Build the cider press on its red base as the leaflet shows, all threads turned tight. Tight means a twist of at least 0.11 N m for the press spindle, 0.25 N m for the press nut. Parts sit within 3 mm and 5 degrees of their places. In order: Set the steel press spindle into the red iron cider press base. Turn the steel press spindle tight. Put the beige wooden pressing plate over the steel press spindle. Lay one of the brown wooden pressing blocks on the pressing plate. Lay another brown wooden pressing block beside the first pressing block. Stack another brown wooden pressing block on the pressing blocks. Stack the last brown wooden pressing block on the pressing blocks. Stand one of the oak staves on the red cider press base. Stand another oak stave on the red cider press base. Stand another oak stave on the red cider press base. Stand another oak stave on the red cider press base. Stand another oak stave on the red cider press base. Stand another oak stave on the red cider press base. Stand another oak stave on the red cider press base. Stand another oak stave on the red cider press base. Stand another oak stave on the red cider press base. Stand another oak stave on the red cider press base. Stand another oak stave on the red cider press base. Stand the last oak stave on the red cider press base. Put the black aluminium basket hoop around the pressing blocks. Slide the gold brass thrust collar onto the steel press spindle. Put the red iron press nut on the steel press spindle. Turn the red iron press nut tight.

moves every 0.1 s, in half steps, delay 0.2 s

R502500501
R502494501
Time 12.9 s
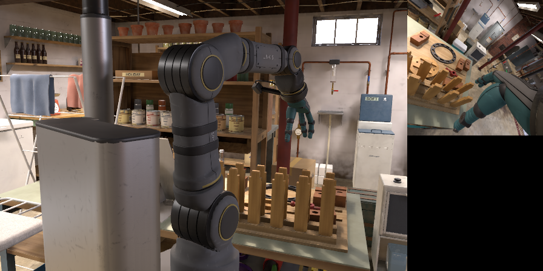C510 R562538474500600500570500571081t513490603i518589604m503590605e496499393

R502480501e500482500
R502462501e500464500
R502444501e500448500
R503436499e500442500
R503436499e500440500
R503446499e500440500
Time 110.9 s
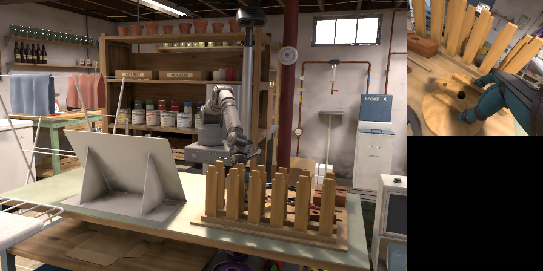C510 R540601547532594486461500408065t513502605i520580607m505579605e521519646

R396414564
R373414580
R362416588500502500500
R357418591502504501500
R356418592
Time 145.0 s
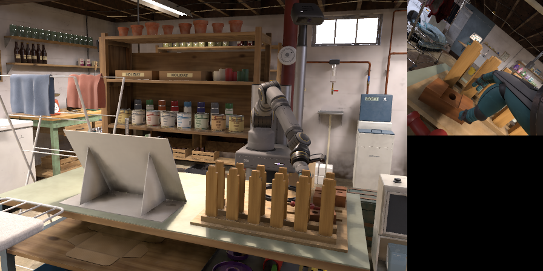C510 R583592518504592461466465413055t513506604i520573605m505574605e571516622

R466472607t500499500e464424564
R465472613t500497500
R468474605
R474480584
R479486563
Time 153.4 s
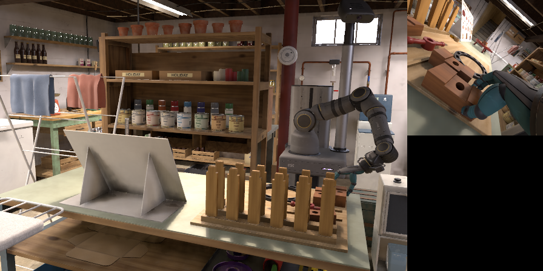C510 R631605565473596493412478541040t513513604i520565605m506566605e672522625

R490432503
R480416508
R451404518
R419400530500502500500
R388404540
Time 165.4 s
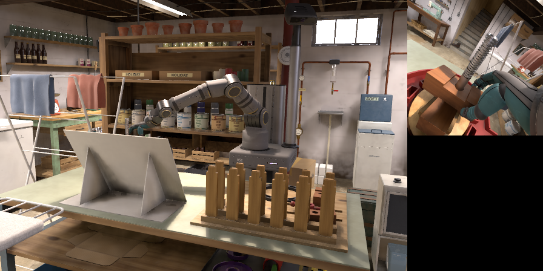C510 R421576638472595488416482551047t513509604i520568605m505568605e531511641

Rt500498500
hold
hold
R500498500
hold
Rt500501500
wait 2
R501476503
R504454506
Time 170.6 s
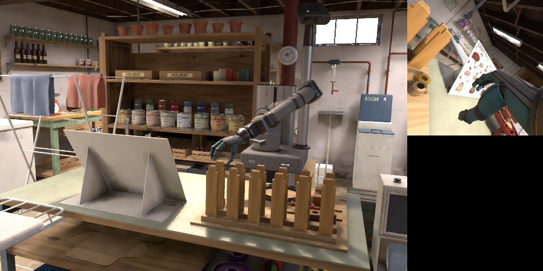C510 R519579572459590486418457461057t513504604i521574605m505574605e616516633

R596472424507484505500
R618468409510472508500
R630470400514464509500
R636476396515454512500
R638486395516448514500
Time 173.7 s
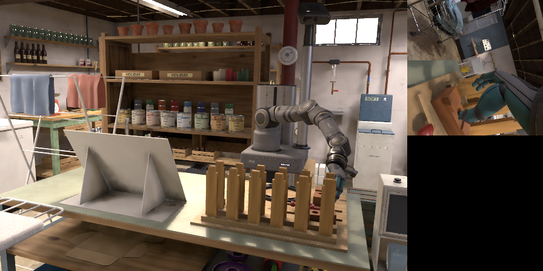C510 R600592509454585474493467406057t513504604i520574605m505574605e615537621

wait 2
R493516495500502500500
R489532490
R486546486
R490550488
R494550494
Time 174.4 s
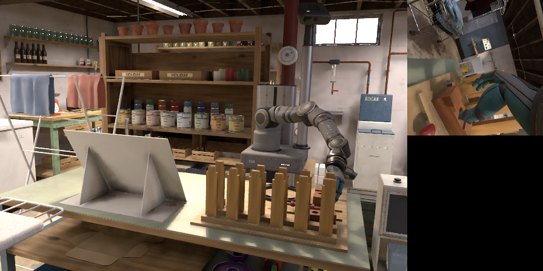C510 R598597508454585474492467406057t513504604i521574605m505574605e614540620

R497550497t500503500i499497500m500497500
R498546499t500505500i499495500m500495500
R497538501t500505500i500495500m500495500
R497526501t500505500i500495500m500495500
Rt500504500i500495500m500495500
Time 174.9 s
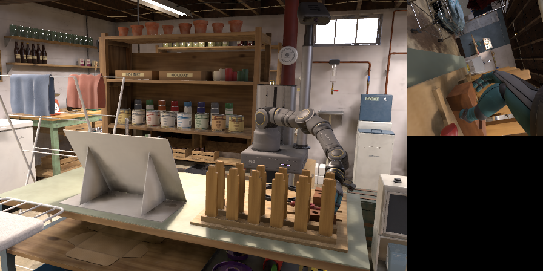C510 R598606507454585474492467406048t513509604i520570605m505570605e612547618

Rt500499500i500499500m500499500
Rt501510499i500496500m500496499
Rt502521497i499491499m500491498
Rt503528494i499486498m500487497
hold
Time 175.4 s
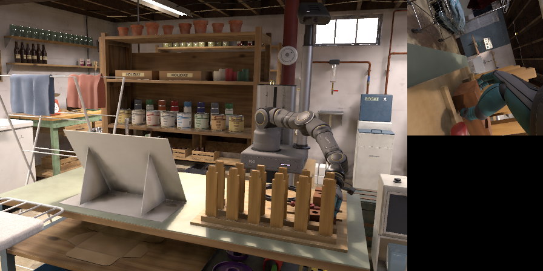C510 R598607507454585474492467406044t512511604i520568605m505568605e612549618

Rt502528493i499485498m500486496
hold
hold
R498478499
R496452501
R490424509
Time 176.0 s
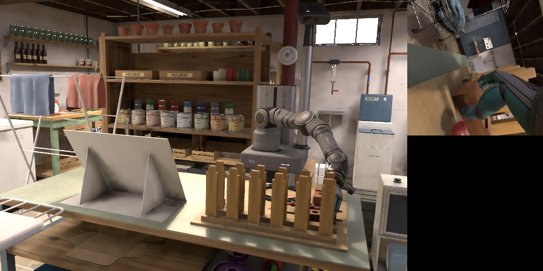C510 R598606507454585475492468406042t513512605i520566605m506566605e612548618

R482402521
R464382540500500500500
R446366555
R428356563500502500500
R414352562500504500500
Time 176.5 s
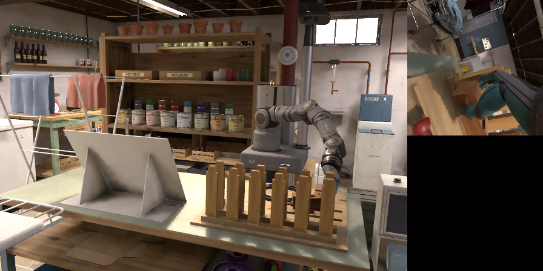C510 R592586512454585474492467406042t514511605i520565605m506566605e615531623

R404352559500506500500
R397354556
R390356556502506501500
R383362558502508501500
R378368560502508501500
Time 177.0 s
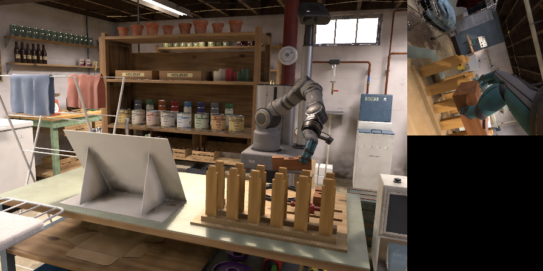C510 R576561522454585475490467406042t514511605i520565605m506566605e609508634

R374374565500510500500
R370384570500508500500
R364392576500510500500
R360404581500510500500
R356414586500510500500
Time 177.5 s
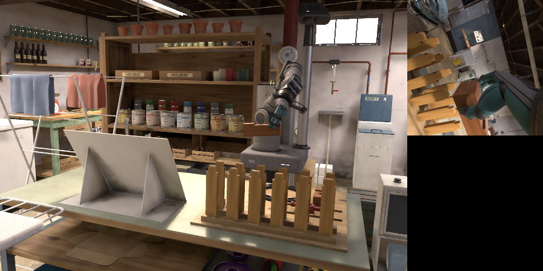C510 R552537535453585477485467407042t514511605i520565605m506566605e594493646

R354428592502510501500
R353438596502510501500
R351452599502510501500
R350462603500508500500
R347472606500508500500
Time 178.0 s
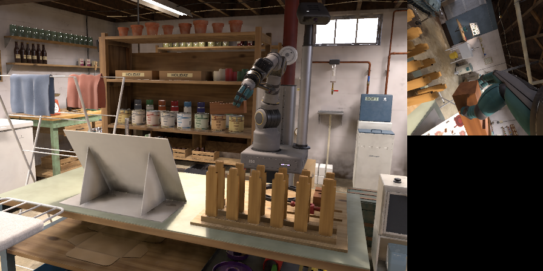C510 R524523552451585481479467408042t514511605i520565605m506566605e581486658

R349480607500508500500t500529492i499488498m499488497
R348488609500510500500
R348498609502510501500
R348506609
R348512609501508503500
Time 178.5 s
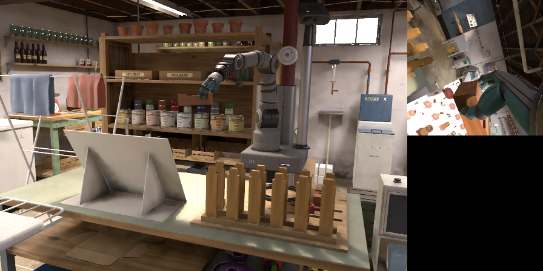C510 R496520573451586484473467409042t512512604i520566605m505566605e574485664

R348518609499508502500
R348522609
R350526607499506502500
R350530607499506502500
R352534608499506502500
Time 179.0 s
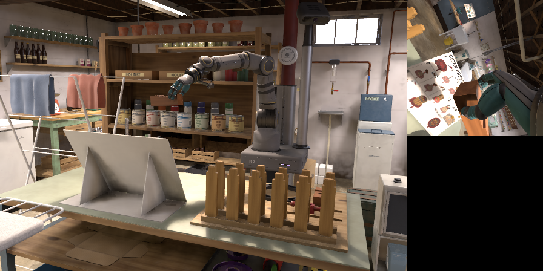C510 R464524596450586487469468411042t512512604i520566605m505566605e566488659

R353538606e396552471
R361542603499504502500
R370542595
R389540583
R409536569
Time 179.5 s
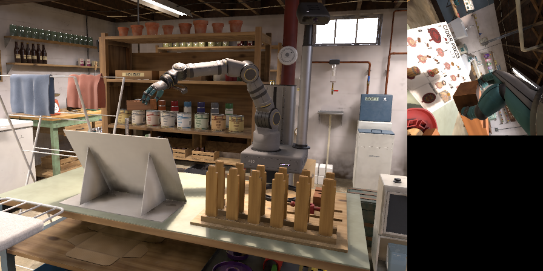C510 R437532615450586488466468411042t512512604i520566605m505566605e546497653

R432530552
R451522535
R471512521
hold
hold
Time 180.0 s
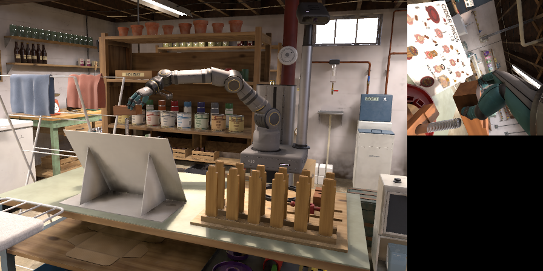C510 R425536624449585488466468412042t512512604i520566605m505566605e533507656

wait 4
R503498499
R503498497
hold
hold
hold
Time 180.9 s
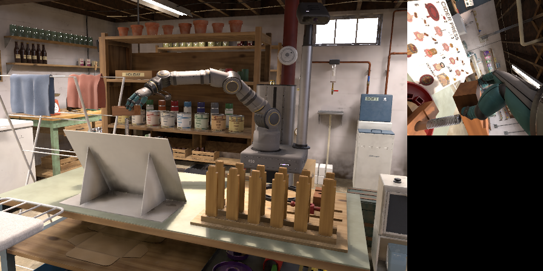C510 R425537624449585488466467412042t512512604i520566605m505566605e533507656

hold
hold
Rt503528493m499487497
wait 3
R501504504505504504500
R500508511511508506500
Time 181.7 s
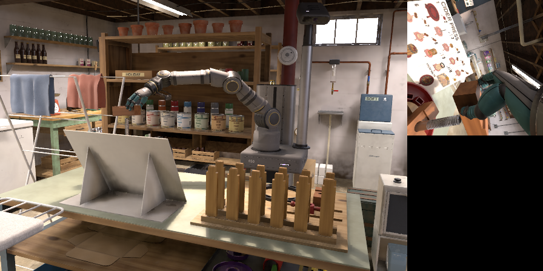C510 R425537624449585488466467412042t513512605i520566605m505566605e533507656

R502514513512510509500
R504516512512510509500
R503520510509508505500
R502520505t500529493m500488497
R499520502
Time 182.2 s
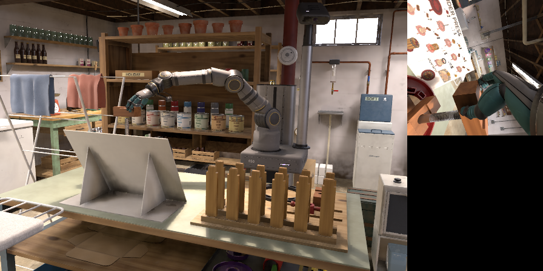C510 R425539626445584495463471412042t513512605i520566605m505566605e536505655

R500518500
hold
hold
hold
hold
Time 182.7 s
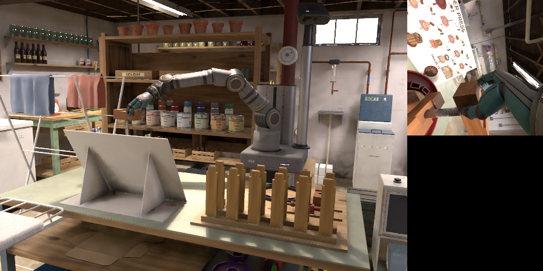C510 R425542627445583498462472412042t512512605i520566605m505566605e536505655

R500522500
R500546500
R500576500
R500590500e489514494
R503592499t503528493m499487497e488516493
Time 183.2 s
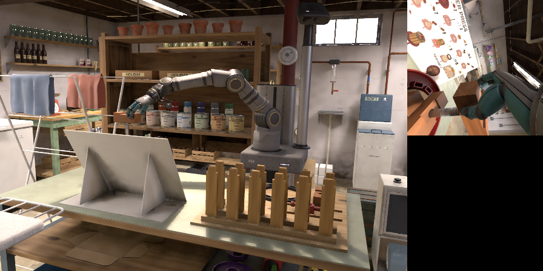C510 R425548627445583497462472412041t512512605i520566605m505566605e536505655

R503586499e488518493
R503570499
R502554501
R502540501
R502530501
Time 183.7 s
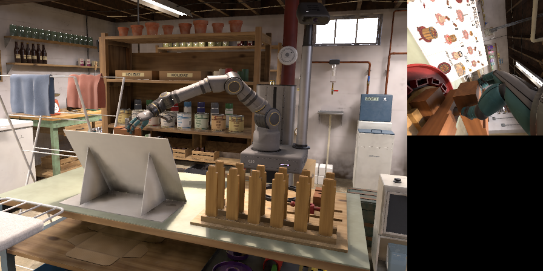C510 R425564627445583498462472412042t512512605i520566605m505566605e533509654

R502520501
hold
R500508500
hold
hold
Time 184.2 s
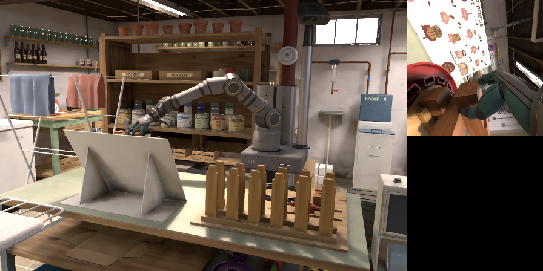C510 R425567626445583497462472412041t510512604i520566605m505567605e533509654

R498504499500498500500
R497502497500496500500t506528493
R498502495500500500500
R498502495500504500500
R500502500500502500500
R504502506500496500500
R504502506500498500500
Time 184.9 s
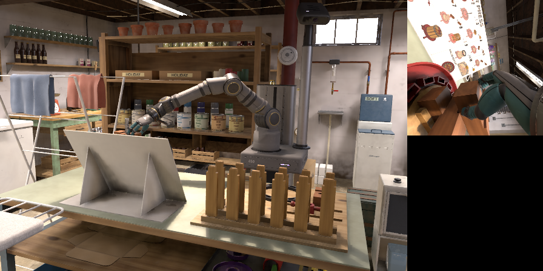C510 R425567626444583498462472412042t511512604i520566605m505566605e533509653

R502504505500504500500
R500504500500504500500
R499506497500500500500
hold
hold
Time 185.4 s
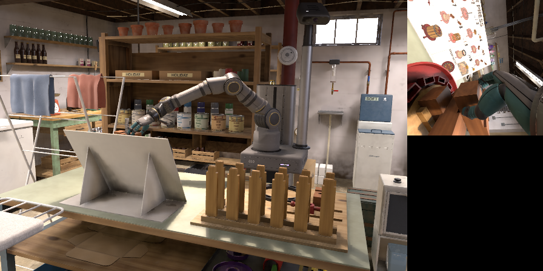C510 R425567627444583498462472412041t511513604i520566605m505567605e533509654

hold
hold
R498504499501494498500
R498502499501490498500
R501502503500490500500
R504502506500494500500
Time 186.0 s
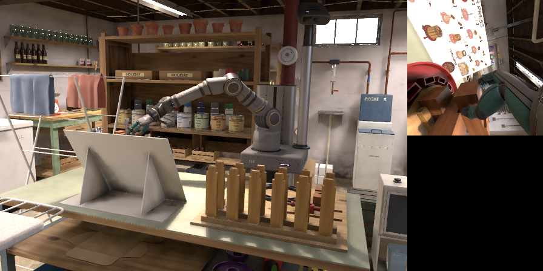C510 R425567627445583497464473411042t512512604i520566605m505567605e532510654

R503504503500508500500
R501504498500520500500
R496502492500520500500t506527493i499487498m500486496
R495502490
R498502495500502500500
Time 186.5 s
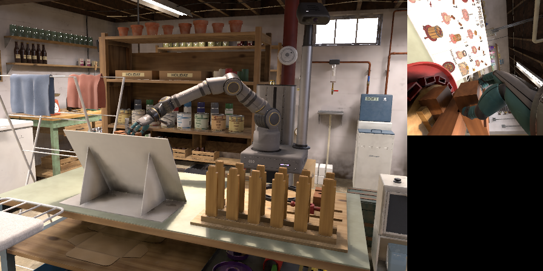C510 R425567626444583500459472413041t511513604i520566605m505567605e533509653

R500502500498492499500
R503500503
R503502503
hold
R502500501500498500500
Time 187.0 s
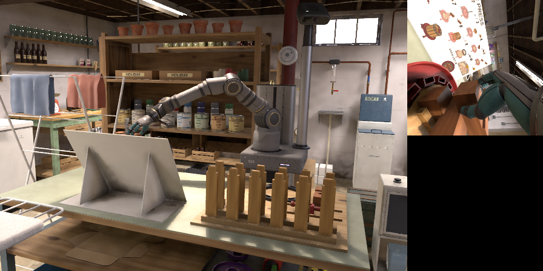C510 R424568626445583498462472412041t514512605i520566605m505566605e532510654

R502500501
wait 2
R502502501
R502506501t502521496i499490499m499490498
Rt501507500i500497500m500496500
R502506501t500499500i500501500m500501500
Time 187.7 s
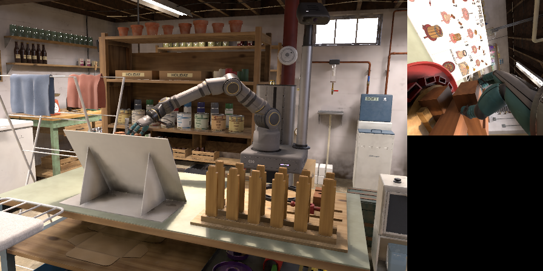C510 R425568626444583497463472412041t514512605i520566605m505566605e532510654

Rt501499500i500501500
Rt501499500i500502500m500501500
Rt501498500i500502500m500502500
Rt501493500i500505500m500505500
Rt500491500i500510500m500510500
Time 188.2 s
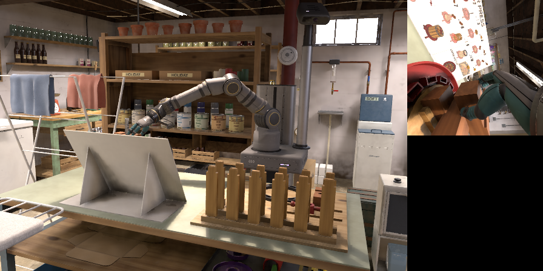C510 R425569627445583497462472412047t513510605i520569605m505569606e532510654

Ri500507500m500507500
Rt499497500i500502500m500502500
hold
Rt498500499
R501498498
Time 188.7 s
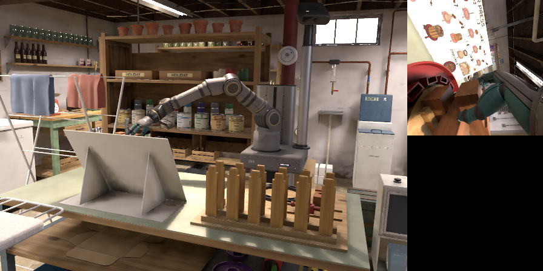C510 R425569627445583497462472412062t514502605i520576605m505576606e532510654

hold
Rt499501500
R500498500t499501500
Rt500501500
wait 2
R501478498
R506456494t500503501i500497500m500497500
R525442484501500498500t500506500i500498500m500498499
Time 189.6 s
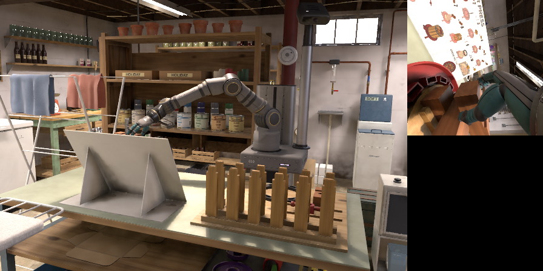C510 R425569627445583497462472412060t513503604i520576605m505576606e532510654

R548444473498500495500t501513500i500495500m500495499
R579464465491498488500t500502500i500499500m500499500
R605486457487498478500t500497500
R629506449479500463500
R643518445475506446500
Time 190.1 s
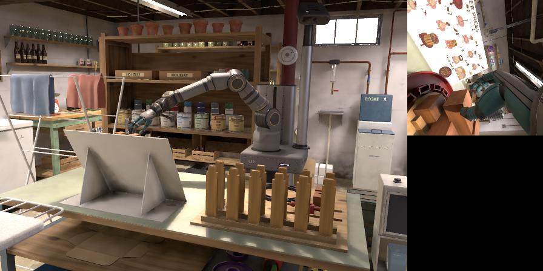C510 R435560622448585494461471412051t513509605i520572605m505573605e541501654

R648526443471512432500
R648528443473518422500
R643530445479522418500e549476494
R636530447483528417500
R631532450491532418500
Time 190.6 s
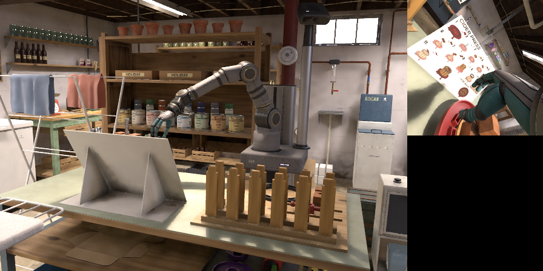C510 R463564611485597481444476421054t513506604i520573605m505573605e553493656

R626530452498536418500
R621530453505538421500
R620528452511542423500
R620528452520546427500
R620530450527548431500
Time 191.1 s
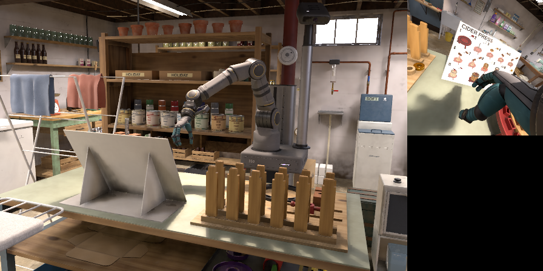C510 R487570602528593476424506435054t513506604i520573605m505573605e560491653

R622530451535552438500
R625530449541556447500
R631528450547558458500e558506464
R636528447551562470500e568510459
R644528444556562486500
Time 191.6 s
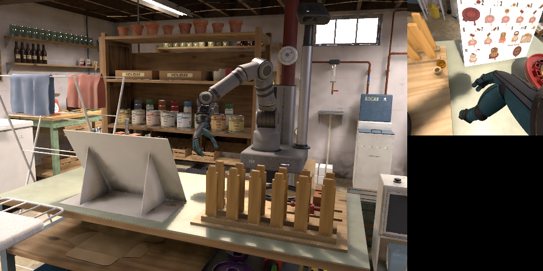C510 R514575592559578479420553473054t513506604i520573605m505573605e568491648

R651528442557562501500
R658528440552560521500
R665528438545558540500
R669526438533552557500
R674526437520544569500e659564479
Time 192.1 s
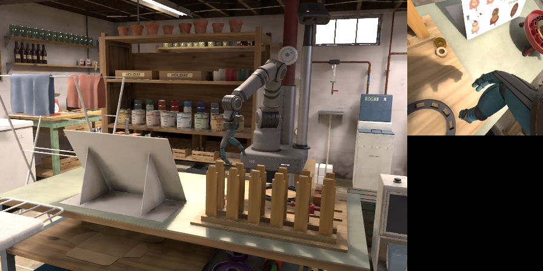C510 R540581582553583485420556521054t513506604i520573605m505573605e586495640

R676528438502534577500e666580494
R677530441487524578500e667596507
R679532441470516576500
R675532444460506569500
R666532447454498556500
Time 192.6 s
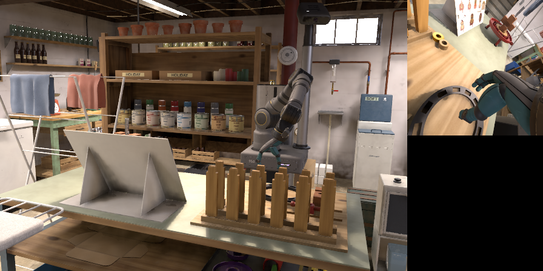C510 R572587570506598483413514547054t513506604i520573605m505573605e616510638

R651532453458492540500
R628528459467488522500
R604524465478484507500
R578518473487486500500
R554512481492488497500
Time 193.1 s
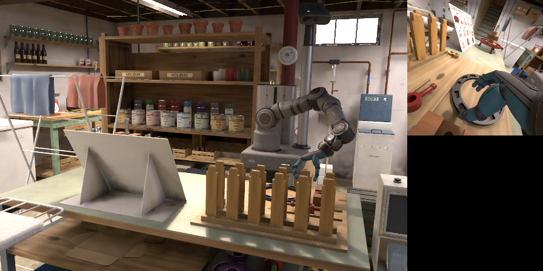C510 R601592560477588459410497544054t513506604i520573605m505573605e632527643

R532506488497492497500
hold
hold
hold
hold
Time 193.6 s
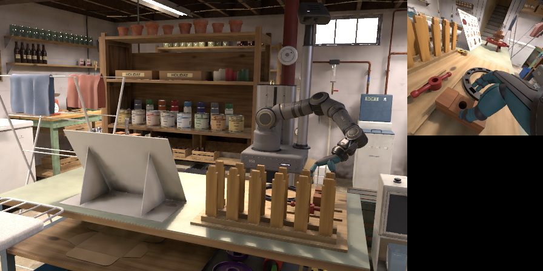C510 R610594556481587454407500538054t513506604i520573605m505573605e633529643

hold
hold
hold
hold
R496500501
R494500500
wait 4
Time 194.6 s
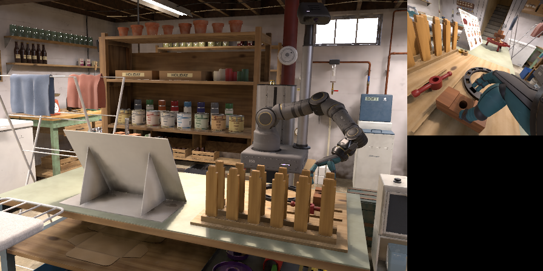C510 R610594556481587454407500538054t513506604i520573605m505573605e633529643

R498516499
R498534499
R498550499
R498554499t500503500i500497500m500497500
R498550499t500505500i500495500m500495500
R498542499t500505500i500495500
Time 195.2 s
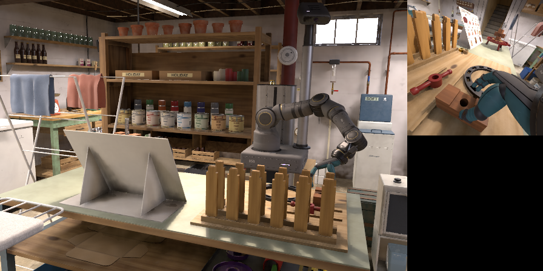C510 R610599556481587454407500538054t513506604i520573605m505573605e634532642

R497528501t500505500i500495500m500495500
Rt500504500i500495500m500495500
Rt500499500i500495500m500495500
Rt500501500i500499500m501500500
Rt500511499i500496500m500496499
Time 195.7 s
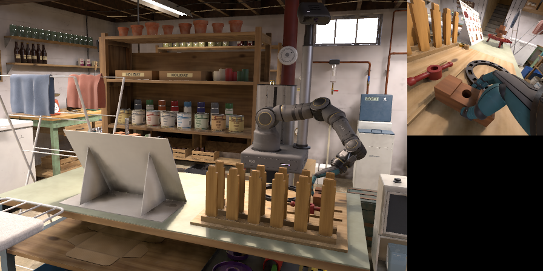C510 R610606556481587454407500538043t513510605i520565605m505566606e634535641

Rt501523496i499492498m500492497
Rt502529493i499487497m499487496
R498500499t502527493
Rt502528493i499486498m500486497
hold
R498496499m500486496
R498476499
R496454499
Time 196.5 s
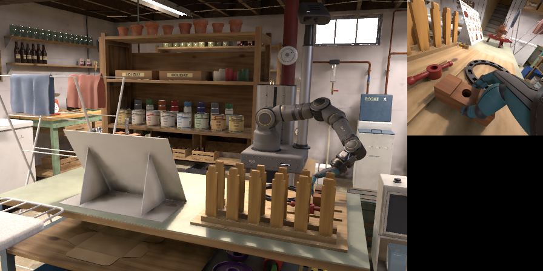C510 R610606556481587454407500538039t513513604i520565605m506565605e634535641

R484436503
R466430505
R429436513
R396442518
R361444524
